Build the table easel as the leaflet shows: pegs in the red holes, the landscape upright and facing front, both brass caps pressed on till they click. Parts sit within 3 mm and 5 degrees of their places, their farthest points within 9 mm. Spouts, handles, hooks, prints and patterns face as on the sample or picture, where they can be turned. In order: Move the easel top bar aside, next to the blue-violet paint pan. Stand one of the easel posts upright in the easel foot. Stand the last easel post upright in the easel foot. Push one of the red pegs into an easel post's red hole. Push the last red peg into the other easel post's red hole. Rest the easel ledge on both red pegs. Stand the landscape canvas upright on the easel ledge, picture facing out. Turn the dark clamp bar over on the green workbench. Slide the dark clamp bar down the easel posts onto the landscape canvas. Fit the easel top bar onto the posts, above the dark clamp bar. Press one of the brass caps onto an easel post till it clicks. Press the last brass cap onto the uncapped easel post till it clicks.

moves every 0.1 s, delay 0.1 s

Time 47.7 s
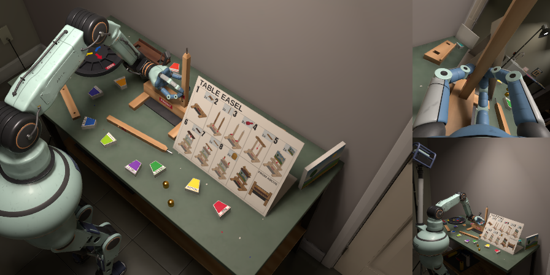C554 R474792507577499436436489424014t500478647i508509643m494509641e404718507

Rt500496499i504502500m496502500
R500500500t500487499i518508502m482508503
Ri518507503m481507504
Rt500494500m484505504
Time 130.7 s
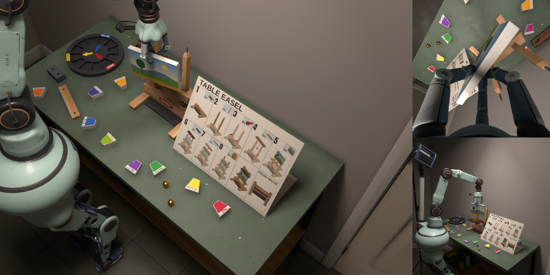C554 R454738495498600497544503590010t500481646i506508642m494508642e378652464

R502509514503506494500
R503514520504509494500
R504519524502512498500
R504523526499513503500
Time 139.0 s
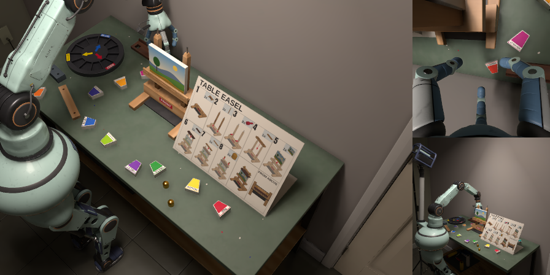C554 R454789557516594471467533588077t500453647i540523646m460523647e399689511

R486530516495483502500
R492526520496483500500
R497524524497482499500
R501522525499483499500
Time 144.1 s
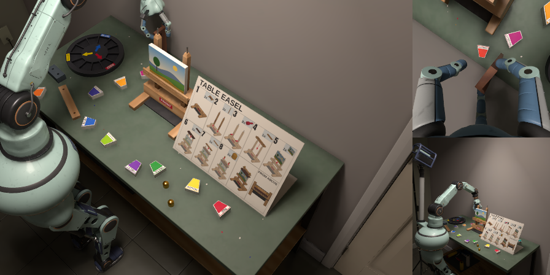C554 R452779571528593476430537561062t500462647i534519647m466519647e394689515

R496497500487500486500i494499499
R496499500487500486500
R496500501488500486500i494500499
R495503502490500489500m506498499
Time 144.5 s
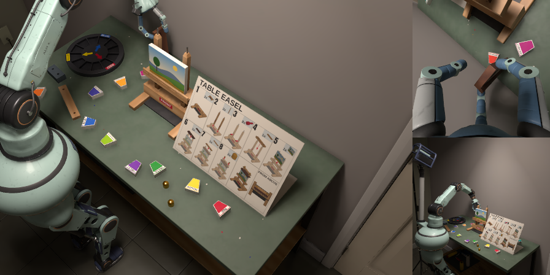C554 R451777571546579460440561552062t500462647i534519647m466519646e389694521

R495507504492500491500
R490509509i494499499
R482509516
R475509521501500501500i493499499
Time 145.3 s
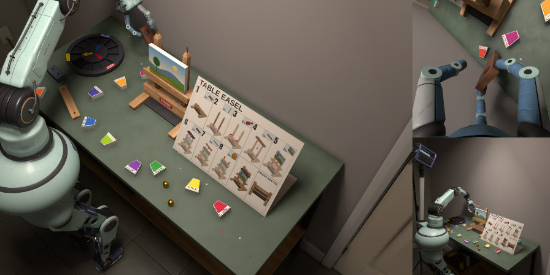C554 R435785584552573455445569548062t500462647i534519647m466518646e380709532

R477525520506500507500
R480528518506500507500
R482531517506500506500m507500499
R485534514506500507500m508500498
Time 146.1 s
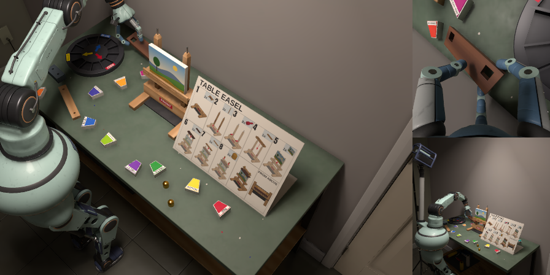C554 R420812598537588469434548558062t500462647i534520647m466519647e377726538

R497517502506500502500i492498498
R499512501505500501500m508499498
R499510500503500501500
R499506500502500501500
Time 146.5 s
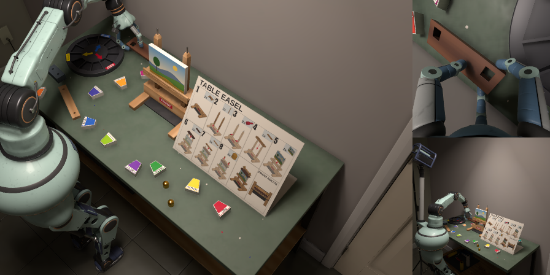C554 R418819598534591476433542561061t500462647i534518646m466519647e377725538

R500505500501500500500i491501499
hold
Ri491503500
R500500501500500500500i491504500
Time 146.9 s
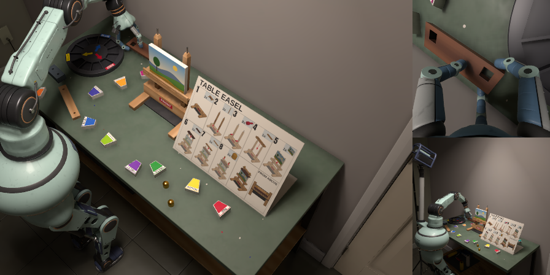C554 R418819598533592477432540562061t500462647i534516646m466519646e378724537

hold
Ri491505499
R500501500m509499499
R500500500500500500500
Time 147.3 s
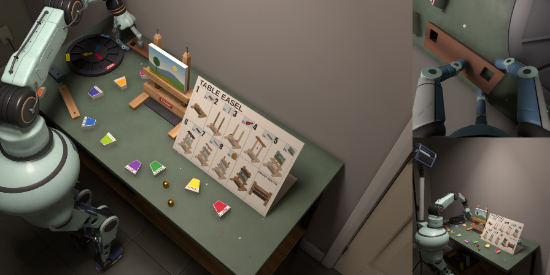C554 R418819599532592477432540562061t500462647i533518647m466520646e378724537

Ri491504499
Ri492504499
Rm510498498
Ri492503498
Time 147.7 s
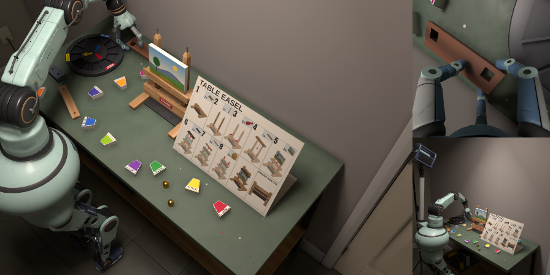C554 R418819599532592477432539561062t500462647i533519647m465520647e378724537

R500500500500500500500
Rm511498498
hold
Rm511497498
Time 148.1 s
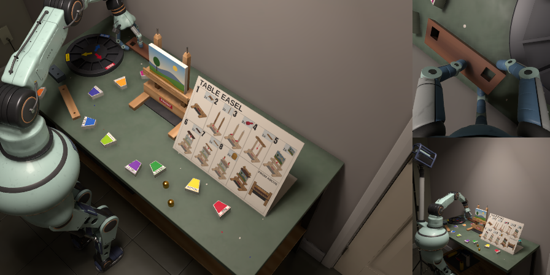C554 R418819599532592477432539561062t500462647i533521647m466520647e378724537

Rt500493500i499505499m504501499
Ri500505499m503502499
Ri500505499m502502499
Ri501504499m502502499
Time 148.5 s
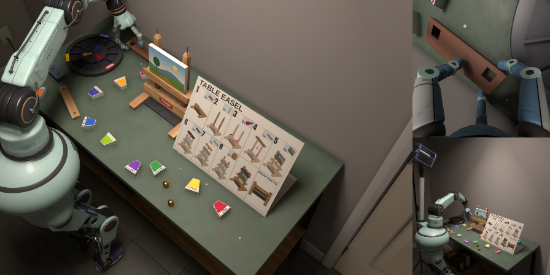C554 R418819599532592477432539561068t500456647i534523646m465521646e378724537

Ri502503500m501501499
Ri503502500m500501500
Rm499501500
Ri504502500m498501500
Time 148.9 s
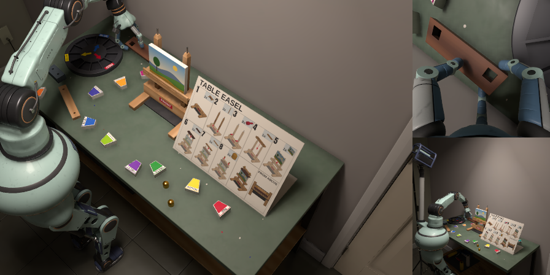C554 R418819599532592477432539561071t500455647i535524646m465523646e378724537

Ri504501501
Ri505501501m497500500
Rm497499501
R500498500500500499500t500492500i511504500m491503501
R501492499501499496500t500490500i514506500m491505500
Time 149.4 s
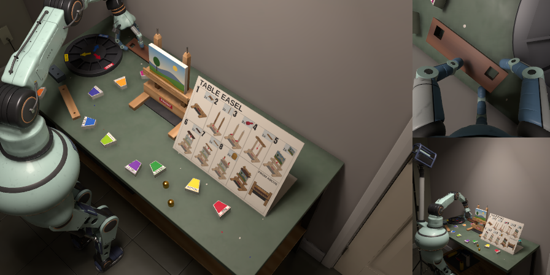C554 R418819599532592477432539561074t500455647i538524646m462523646e378724537

R501486499502496497500i514506500
R500485499503491501500i507503500m496502500
R499488500503486504500i499499500
R498491499503484505500i496498500
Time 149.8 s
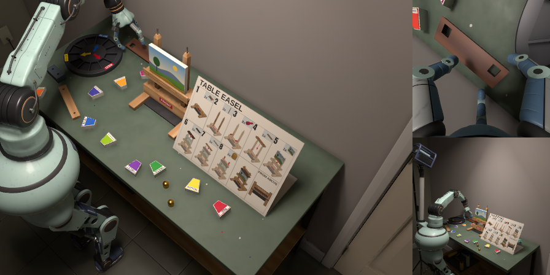C554 R418814598535592481428539558097t500445647i552530647m453527646e377716535

R497493499504483505500i496498500
R497493498504482505500
R498493498504482504500
R500492499503482503500
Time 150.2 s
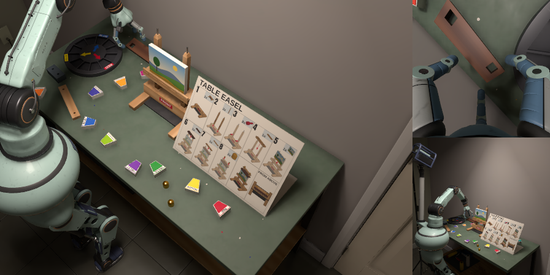C554 R417811598531595495413530539095t500445647i549528647m452528647e378704531

R500492500502482503500
R499493500501482503500
R499493499500482502500
R498493498499482503500
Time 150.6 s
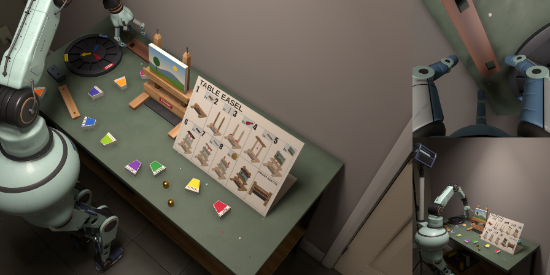C554 R417807599526596506404525514095t500445647i548528647m452528647e380697526

R497493497497482503500
R496494496496482503500
R495494495495482504500
R495494495494483504500
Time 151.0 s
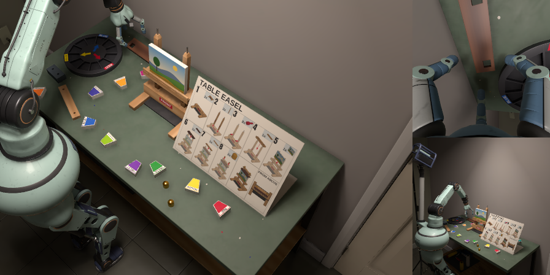C554 R415804597520598509403521487095t500445647i548528647m452528647e381693524

R495495495493483504500
R496496495492484504500
R496496495493487504500
R497497496494490503500
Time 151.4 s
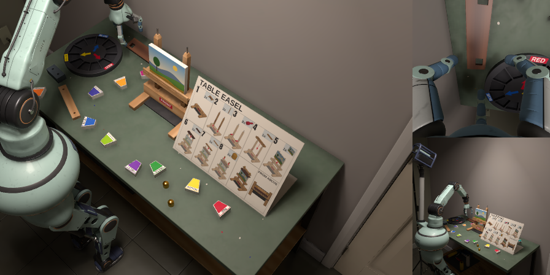C554 R413802595512599503409512461095t500445647i548528647m452528647e382693523

R498497497495493502500
R498499499497496502500
R499499500500499501500
hold
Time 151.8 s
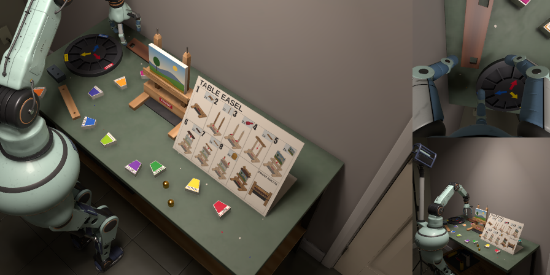C554 R412801593508600497414506450095t500445647i548528647m452528647e382694524

hold
B499499500
B495494500
B489485500
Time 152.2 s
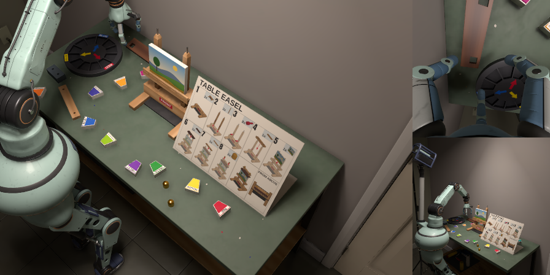C554 R412801593508600498414506450095t500445647i548528647m452528647e382694524

R501499498 B484478500
B480473500
B480473500
B483477500
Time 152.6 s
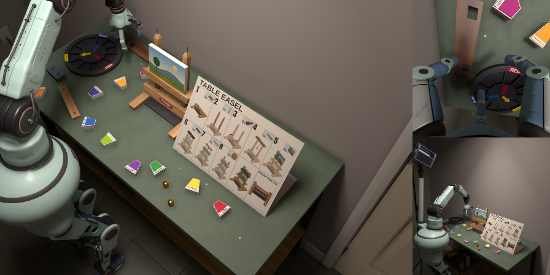C554 R414801583508600498414506450095t500445647i548528647m452528647e384694513

B489485500
B495493500
hold
hold
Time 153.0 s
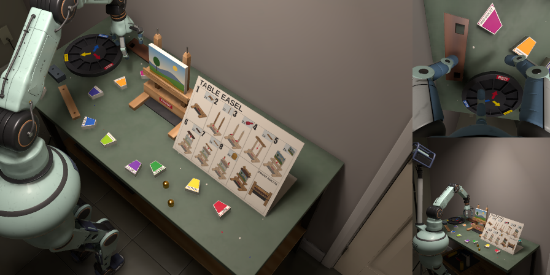C554 R416801573508600498414506450095t500445647i548528647m452528647e386694504

hold
hold
hold
R503502504502498500500
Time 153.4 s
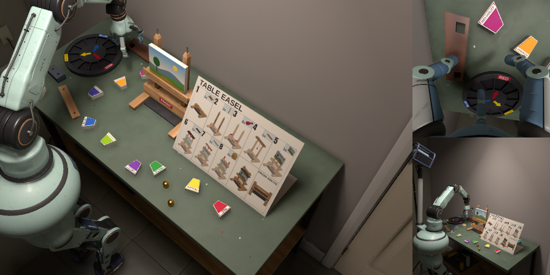C554 R416801574508600498414506450095t500445647i548528647m452528647e386694505

R507504509504495500500
R511507513506492500500
R514509516506490500500
R516512518504488501500
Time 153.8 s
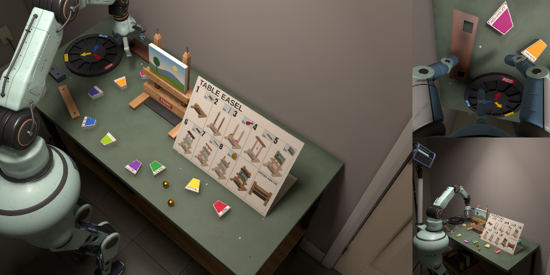C554 R418803578508600504417509444095t500445647i548528647m452528647e388696505

R517514518501487502500
R514512515498488503500
R510509510497491504500
R506511505498495503500
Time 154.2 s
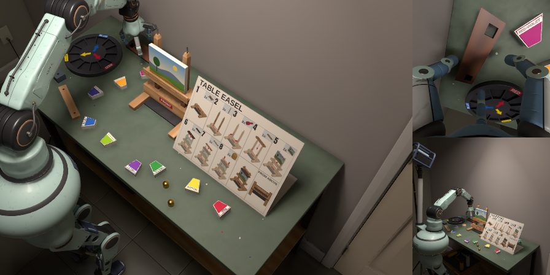C554 R425808585504600506429507430095t500445647i548528647m452528647e392707509

R502514502499497501500
R501510501
hold
hold
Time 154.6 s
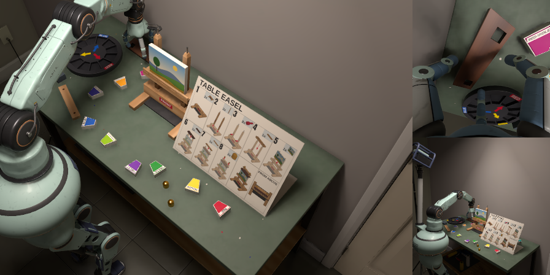C554 R426813587500600504433503426095t500445647i548528647m452528647e394715511

hold
hold
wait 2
R499507500499500499500
R499514500498501499500
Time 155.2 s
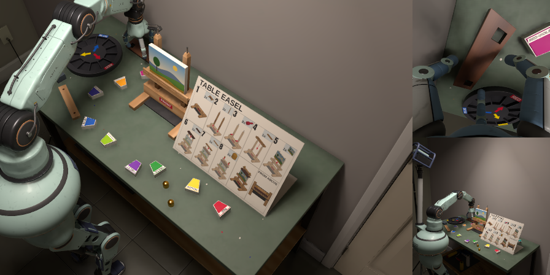C554 R427813587501600504432504426095t500445647i548528647m452528647e394715511

R499517501
R499516501499500499500
R500514500
R500512499
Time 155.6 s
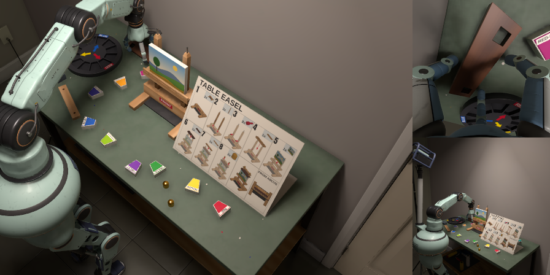C554 R426820587502600502432503427095t500445647i548528647m452528647e394720513

R501507500
hold
hold
hold
Rt500510500i490494500m510494500
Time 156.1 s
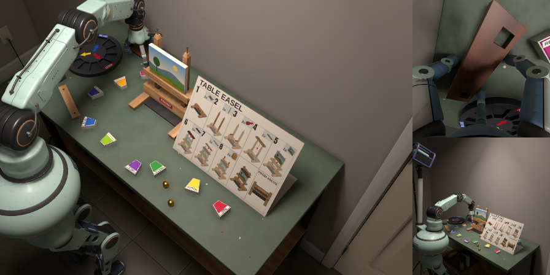C554 R426822587502600502432503427095t500445647i548528647m452528647e394723513

hold
Rt500510500i490494500m510494500
Rt500504500i494497500m506497500
Rt500506499i493496499m507496499
